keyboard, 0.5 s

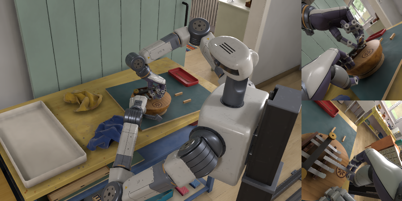R 59 817 1249, 7 99 -14, 91 -1 42, 7, tips 15 35 124, 24 57 125, 6 57 125, -10 42 58, -21 41 53. L -3 870 1212, 7 81 59, -10 59 -80, 30, tips 15 -24 124, 21 -69 125, 4 -70 125, -12 -70 122, -27 -72 109. Base. Camera 1748, 2 56 83, 100 -4 0

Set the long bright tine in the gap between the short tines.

R> d7 f17 w3 x7 L> x4
